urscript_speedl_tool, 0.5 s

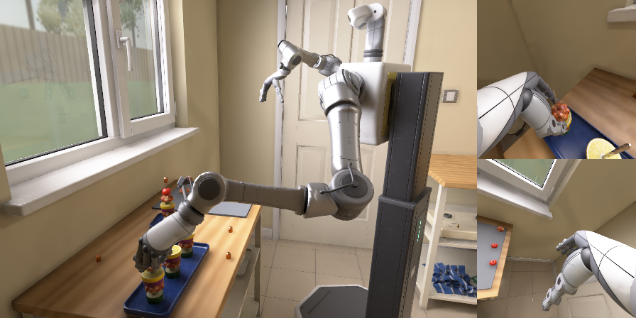R 165 107 1566, 0 100 0, -73 0 69, 104, tips 9 -10 133, 25 112 135, 7 113 135, -11 113 131. L -210 423 643, -32 91 28, 65 0 76, 28, tips 13 -18 134, 16 -75 135, 7 -48 68, -11 -46 60. Base. Camera 536, 0 26 97, 100 1 0

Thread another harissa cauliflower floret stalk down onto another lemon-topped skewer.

speedl(in_tool([0.000, 0.000, 0.000, 0.00, 0.00, 0.00]), a=5) # right
rq_move(0) # right
set_thumb([0.000, 0.000, 0.000]) # right
set_index([0.000, 0.000, 0.000]) # right
set_middle([0.000, 0.000, 0.000]) # right
set_ring([0.000, 0.000, 0.000]) # right
speedl(in_tool([0.057, 0.008, -0.105, -0.01, 0.00, 0.01]), a=5) # left
rq_move(147) # left
set_thumb([-0.005, 0.023, 0.000]) # left
set_index([0.000, -0.033, 0.001]) # left
set_middle([0.000, 0.002, 0.012]) # left
set_ring([0.000, 0.002, 0.012]) # left
set_base([0.000, 0.000, 0.000])
